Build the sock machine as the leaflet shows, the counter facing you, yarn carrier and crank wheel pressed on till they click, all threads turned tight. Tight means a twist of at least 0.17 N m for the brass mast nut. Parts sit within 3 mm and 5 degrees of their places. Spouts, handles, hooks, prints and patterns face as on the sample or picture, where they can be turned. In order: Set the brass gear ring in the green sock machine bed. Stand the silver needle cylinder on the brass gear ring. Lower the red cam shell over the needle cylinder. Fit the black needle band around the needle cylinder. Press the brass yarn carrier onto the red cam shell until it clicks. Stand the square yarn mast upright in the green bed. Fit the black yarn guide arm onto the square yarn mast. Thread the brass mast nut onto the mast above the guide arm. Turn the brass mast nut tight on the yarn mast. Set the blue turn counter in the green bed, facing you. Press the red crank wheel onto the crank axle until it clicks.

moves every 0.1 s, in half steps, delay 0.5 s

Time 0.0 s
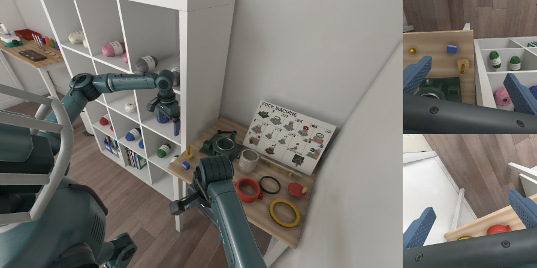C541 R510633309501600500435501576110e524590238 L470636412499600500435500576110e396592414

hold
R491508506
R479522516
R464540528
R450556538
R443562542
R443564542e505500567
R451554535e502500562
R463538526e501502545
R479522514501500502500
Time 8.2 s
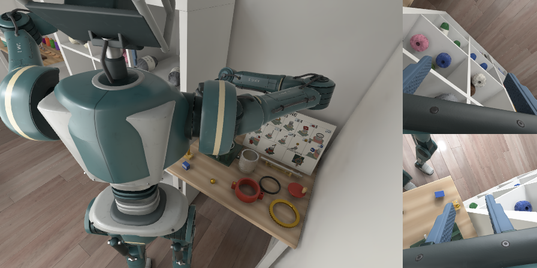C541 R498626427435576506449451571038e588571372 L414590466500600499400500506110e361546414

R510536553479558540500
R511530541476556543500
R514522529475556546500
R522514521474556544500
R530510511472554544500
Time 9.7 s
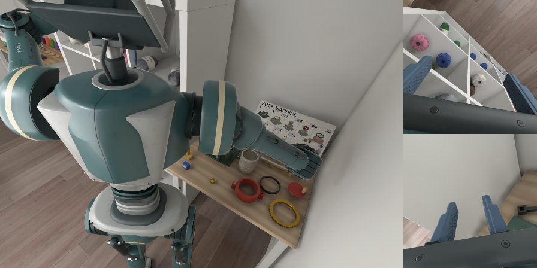C541 R527646455471534589593534518038e581612341 L414590466500600499400500506110e361546414

R600512422486562543500
R596514415486562543500
R594518408486564543500
R586522401486564541500e451502432
R577528399487562538500
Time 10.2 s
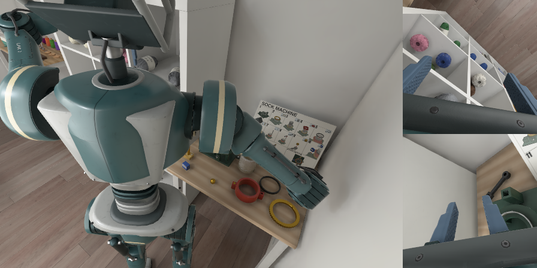C541 R553647441504544590563568463038e575612319 L414590466500600499400500506110e361546414

R572534397488564540500
R566538394488564540500e438518460
R554544391485564539500e434528468
R542550390485564539500e431540483
R532556391484564541500e440538491
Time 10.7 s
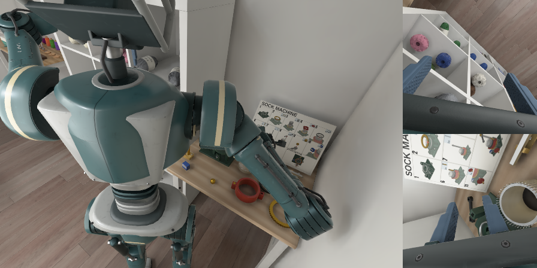C541 R578652416531563571501575434038e563611300 L414590466500600499400500506110e361547414

R519562396484562541500e458526498
R504564404481562540500
R491566409480562542500
R477566421482560542500
R468564432482556542500
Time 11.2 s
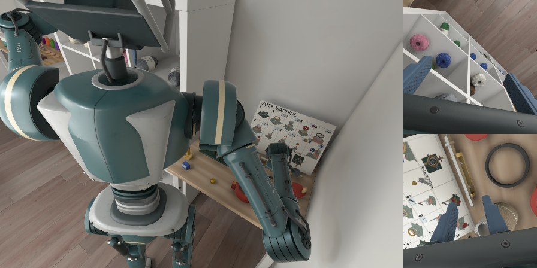C541 R593664386537584540436555445038e547617292 L414590466500600499400500506110e361546414

R467554445484544533500
R475542461487528522500
R484524479493514512500
hold
R500500500
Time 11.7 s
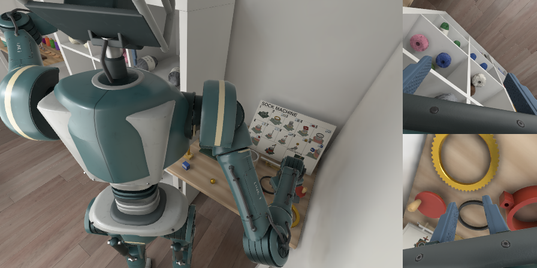C541 R592682361514599509402515488038e541623294 L414590466500600499400500506110e361546414

hold
R500502500
R497518505499498498500
R496534507
R496542507499498498500
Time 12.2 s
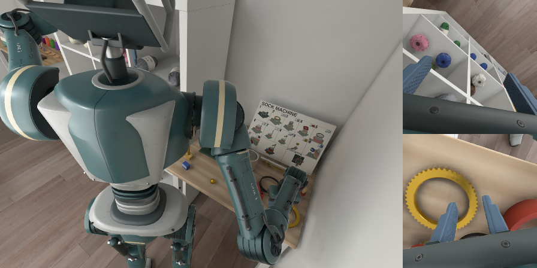C541 R587689354500600500400500506038e540624295 L414590466500600499400500506110e361546414

R499540502
R500524500
hold
hold
R500498500500500500462
hold
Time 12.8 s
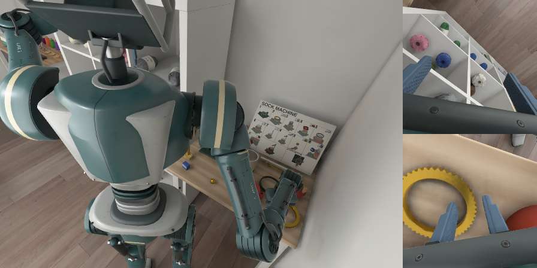C541 R587698355501600500400501505038e539627298 L414590466500600499400500506110e361546414

hold
hold
hold
hold
hold
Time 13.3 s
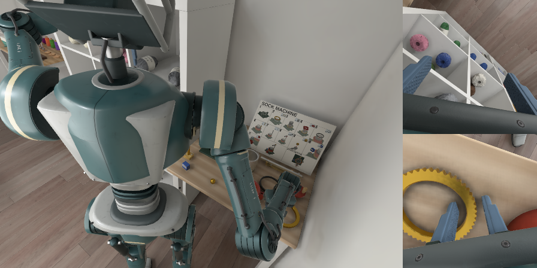C541 R587699355501600500400501505027e539627298 L414590466500600499400500506110e361546414

hold
R500478500
R497452505
R489426520e504492491
R476408535e508496498
R464408553
R455418567
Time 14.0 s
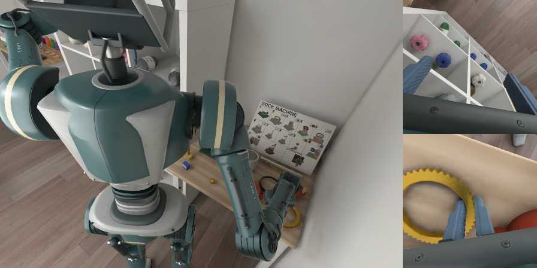C541 R586698355501600500400501505014e539626297 L414590466500600499400500506110e361546414

R448428580500498500500e539512539
R445438582e569490542
R442446587e599466547
R438454588e614454564
R434460596e618446587
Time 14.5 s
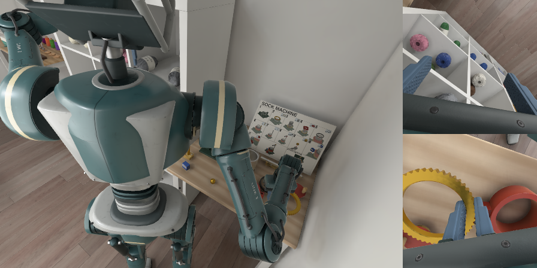C541 R580677364501600500400501505014e543626299 L414590466500600499400500506110e361546414

R434470596e605442609
R437482591e574460617
R439494584e547474618
R441504583e516500611
R442512587
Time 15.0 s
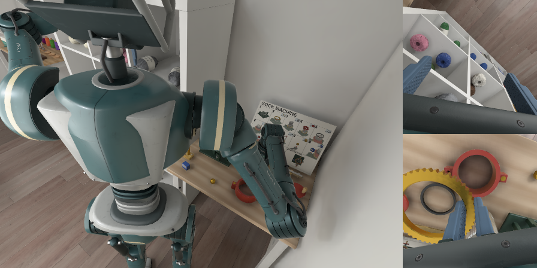C541 R564662387501600500400501505014e569618315 L414590466500600499400500506110e361546414

R438520588500498500500e465544604
R435530591e452546603
R437538591e441546592
R438546586
R447544574
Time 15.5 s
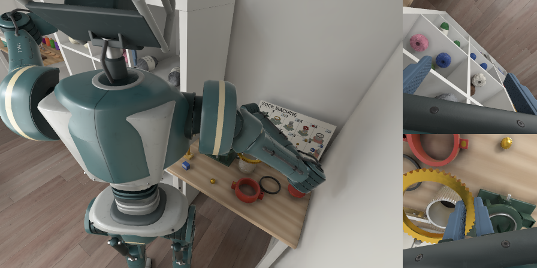C541 R548660410501600500400501505014e578616346 L414590466500600499400500506110e361546414

R460534554
R474522536
hold
hold
hold
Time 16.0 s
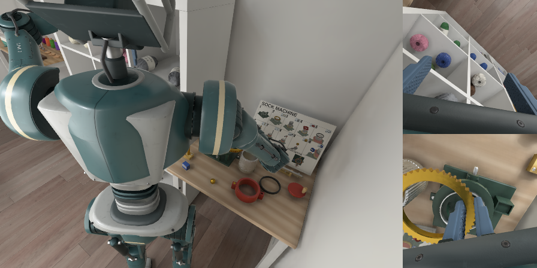C541 R532671434501600499400501504014e563627370 L414590466500600499400500506110e361546414

R500500500
hold
R500502500
R500506500
R500510500
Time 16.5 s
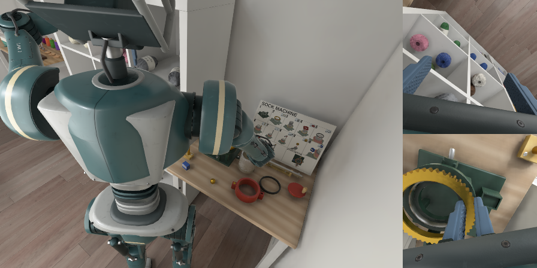C541 R527675440501600500400501504014e560628373 L414590466500600499400500506110e361546414

R500510500
R502508499
R502508499
R500508500
R500508500
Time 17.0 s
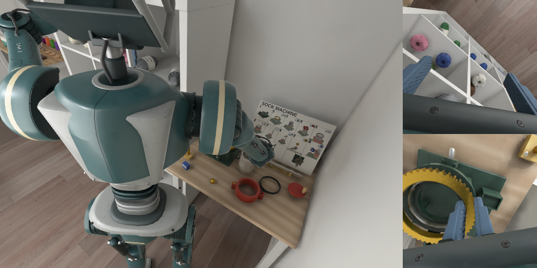C541 R527676441501600500400501505014e559629373 L414590466500600499400500506110e361546414

R500508500
R500508500
R500498500
hold
hold
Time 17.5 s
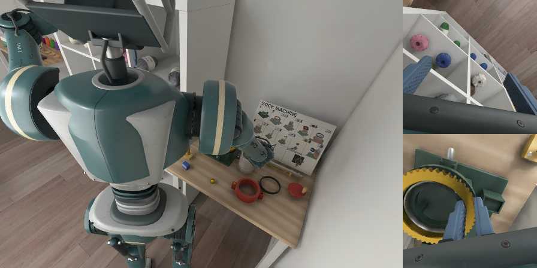C541 R527679441501600500400501504014e559629373 L414590466500600499400500506110e361546414

hold
hold
hold
R500500500500500500510
R500500500500500500508
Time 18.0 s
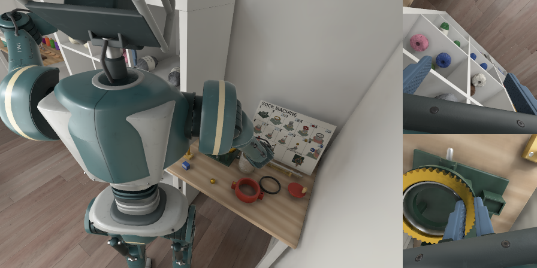C541 R527680441501600500400501504014e559629373 L414590466500600499400500506110e361546414

R500500500499500498500
hold
R500500500
R501486498
R505468497
R528458487
R557456471500500500540
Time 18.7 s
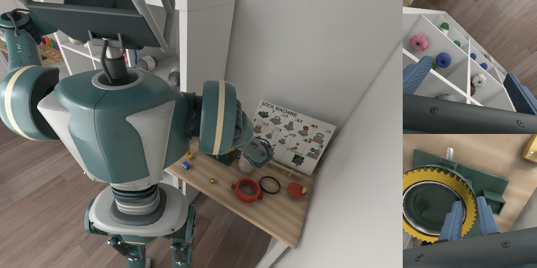C541 R527680441501600500400501504022e558629373 L414590466500600499400500506110e361546414

R578462457500502500540
R587468453500502500540
R593478451500502500540
R595488451500500500540
R592498449500500500540
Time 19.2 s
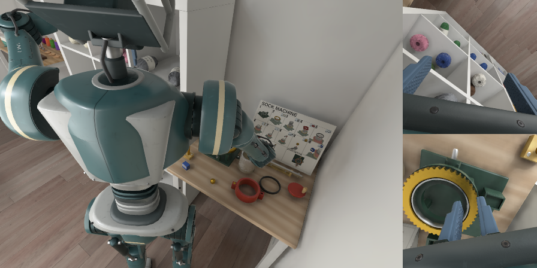C541 R532673438501600500400501505023e564626370 L414590466500600499400500506110e361546414

R589504452500502500540
R573508463500502500538
R553508472
R529506484
hold
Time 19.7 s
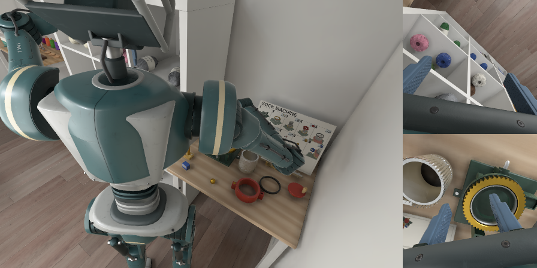C541 R556666425501600501400501505067e580613351 L414590466500600499400500506110e361546414

R502502499
hold
hold
R498520499
R498538499
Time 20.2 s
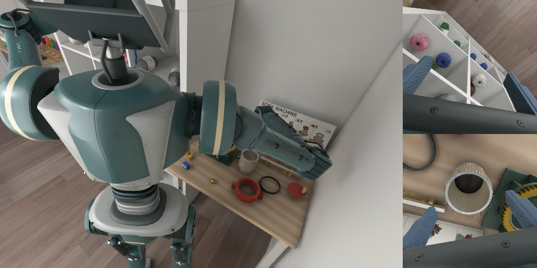C541 R570668417501600501400501506110e585605343 L414590466500600499400500506110e361546414

R498546501
R500548500
R500546500
R500540500
R500522500
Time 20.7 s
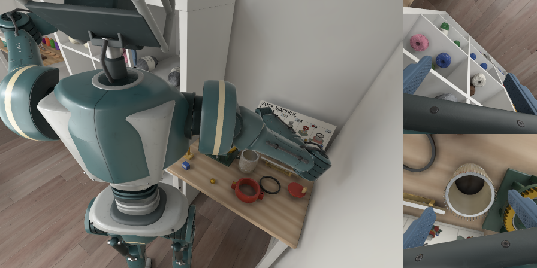C541 R570672417501600500400501506110e584607344 L414590466500600499400500506110e361546414

R500508500
hold
R500500500500500500460
R500500500500500500460
R500500500500500500460
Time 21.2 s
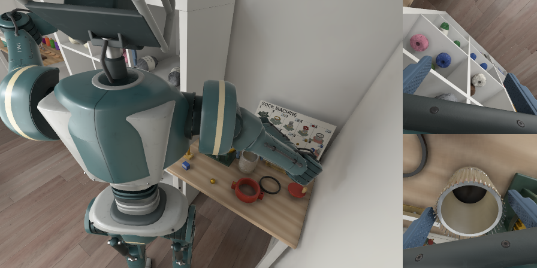C541 R570683417501600500400501506110e581612344 L414590466500600499400500506110e361546414

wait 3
R500498500500500500460
R500498500500500500460
R500500500500500500460
R500500500500500500490
R500500500500500500490
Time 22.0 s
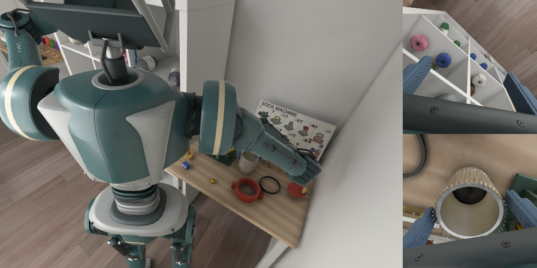C541 R570683417501600500400501506096e581613344 L414590466500600499400500506110e361546414

R500500500500500500490
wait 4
R500476500
R498446501
R497414505
R492392508
R480384518
R464392530
